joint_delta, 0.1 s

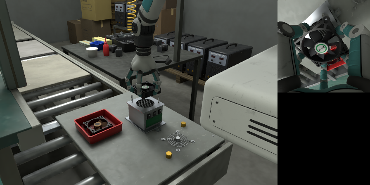R joints 13 56 87 0 37 -97, 631 -126 168, -1 1 -100, 10 99 1, 85, tips 0 -60 147, 49 -17 147, 26 37 146, -26 37 146, -50 -16 146. Torso joints 855. Base. Camera 28 452 566, 66 -60 -44, -68 -73 -1

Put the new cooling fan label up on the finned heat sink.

R501514491494491498485t500510499i486502497m498491499r502492499l513502498
